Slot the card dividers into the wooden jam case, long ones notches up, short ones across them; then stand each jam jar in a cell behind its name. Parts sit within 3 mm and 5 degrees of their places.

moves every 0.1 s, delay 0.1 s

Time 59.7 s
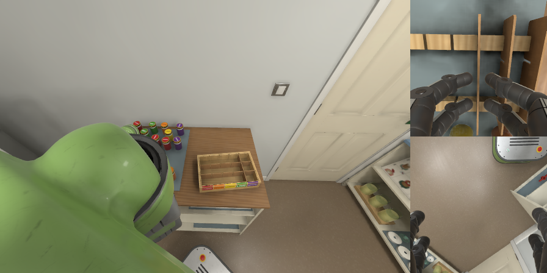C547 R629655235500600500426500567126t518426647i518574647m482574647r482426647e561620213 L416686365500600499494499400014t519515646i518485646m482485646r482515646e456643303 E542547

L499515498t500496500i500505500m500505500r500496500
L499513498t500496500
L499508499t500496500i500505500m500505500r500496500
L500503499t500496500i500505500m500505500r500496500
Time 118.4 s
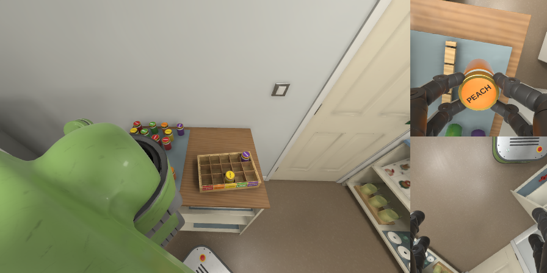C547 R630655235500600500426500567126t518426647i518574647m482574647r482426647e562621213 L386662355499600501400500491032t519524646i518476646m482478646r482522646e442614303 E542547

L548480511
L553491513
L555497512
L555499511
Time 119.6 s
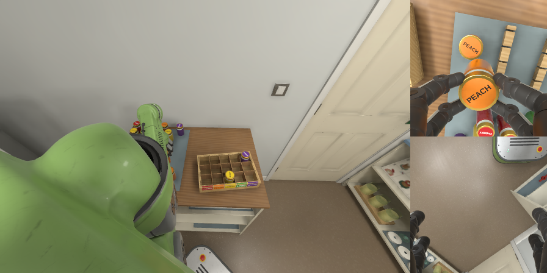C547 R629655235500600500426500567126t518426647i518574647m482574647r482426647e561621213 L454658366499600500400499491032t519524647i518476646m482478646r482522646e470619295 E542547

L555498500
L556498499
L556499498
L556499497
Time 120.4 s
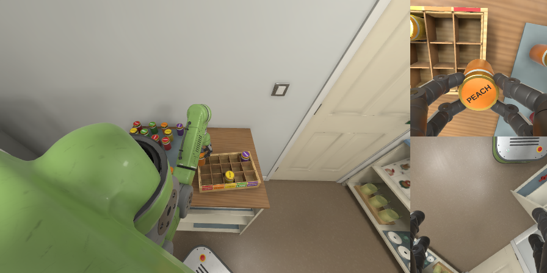C547 R629655235500600500426500567126t518426647i518574647m482574647r482426647e561621213 L502657365499600500400499491032t519524647i518476646m482478646r482522646e480622296 E542547

L546498494
L535498494
L519499496
L506498498
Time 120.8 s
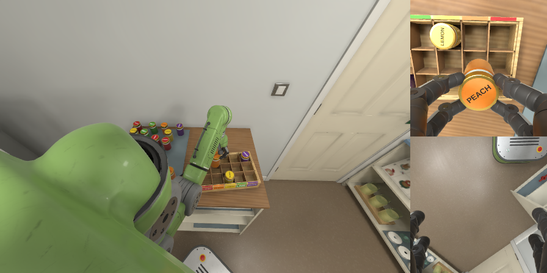C547 R629655235500600500426500567126t518426647i518574647m482574647r482426647e561621213 L517657363499600500400499491032t519524646i518476646m482478646r482522646e485623298 E542547

hold
hold
L499508499500500499500
L501517500499500499500e499511499
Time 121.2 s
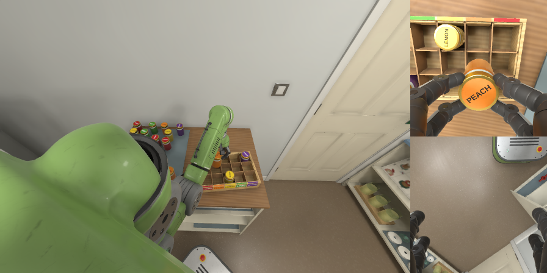C547 R629655235500600500426500567126t518426647i518574647m482574647r482426647e561621213 L517659363500600500400500491032t519524646i518476646m482478646r482522646e485624298 E542547

L501524500e498510498
L500526500500500499500
L499526499
L499524499
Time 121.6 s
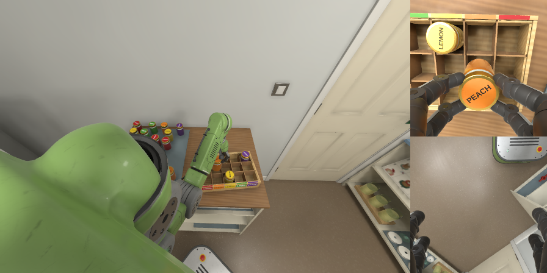C547 R629655235500600500426500567126t518426647i518574647m482574647r482426647e561620213 L518669363501600499400501491032t519524646i518476646m482478646r482522646e485629297 E542547

L499525498
L499526499
L499520499
L499512499
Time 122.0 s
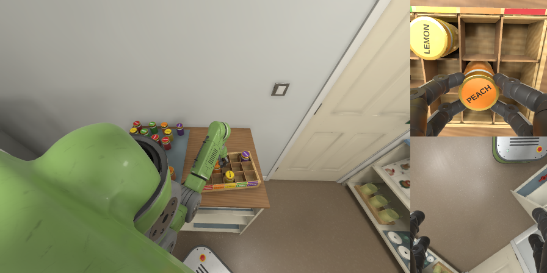C547 R629655235500600500426500567126t518426647i518574647m482574647r482426647e561620213 L518680363501600499400501491032t519524646i518476646m482478646r482522646e484635296 E542547

L499505499
L499501499t500486496i501519494m501518494r501484495
Lt500495499i500507499m500506499r500494499
Lt500501500i500499500m500499500r500501500
Lt500501500m500499500
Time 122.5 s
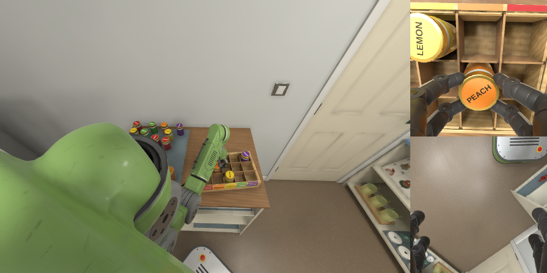C547 R629655235500600500426500567126t518426647i518574647m482574647r482426647e561620213 L518682363501600500400501491036t519526647i518474647m482476647r482524647e484636296 E542547

Lt500502499i500499499m500499499r500501499
Lt500502500i500499500m500499500r500502500
Li500499500m500499500
Lm500499500
hold
Lt500499500
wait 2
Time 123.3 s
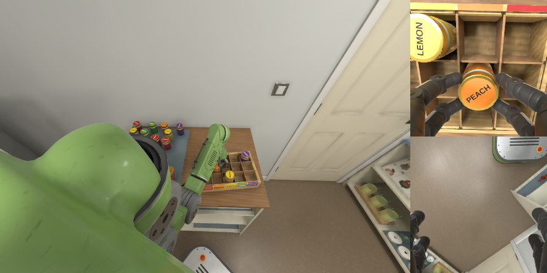C547 R629655235500600500426500567126t518426647i518574647m482574647r482426647e561620213 L518682363501600500400501491039t519527647i518472647m482474646r482526646e484636296 E542547

L499486499
L496474500t500502500i500498500m500499500r500502500
L481474504501503501500t500504500i500497500m500495500r500505500
L463482509501506501500i500497500
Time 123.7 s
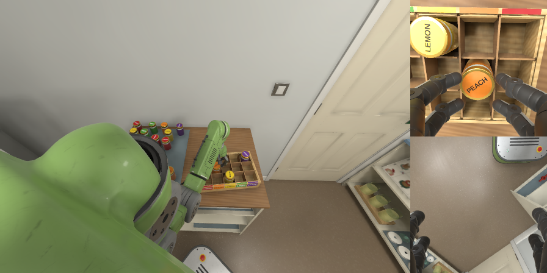C547 R629655235500600500426500567126t518426647i518574647m482574647r482426647e561620213 L514674364501600501400501493042t519529647i518471647m482472646r482528646e483632296 E542547

L452490511502507500500
L448497513502507500500e487495497
L447500513502507501500r500501500e488496498
L448501512502507501500e489498500
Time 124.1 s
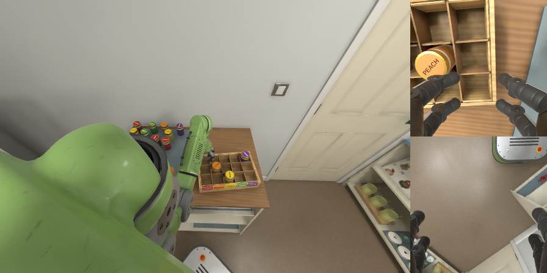C547 R629656235500600500426500567126t518426647i518574647m482574647r482426647e561621213 L493672370502600503400502503046t519531647i518469647m482469646r482531646e478631295 E542547

L448502511503507501500e489500501
L447502511503508501500e489499502
L447501509503509501500e488499503
L447501507503509501500e488499504
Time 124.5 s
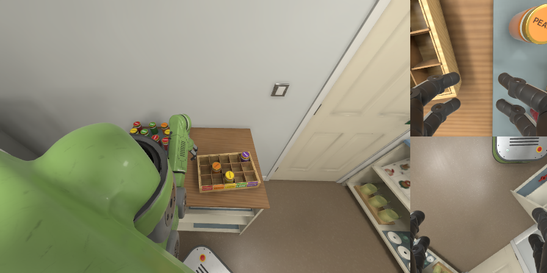C547 R629656235500600500426500567126t518426647i518574647m482574647r482426647e561621213 L471674374502600506401501515046t519531647i518469647m482469646r482531646e473631296 E542547

Re500501500 L447502505503510500500e487498503
L447502500504512500500
L454502489505514500500
L466503477505515500500
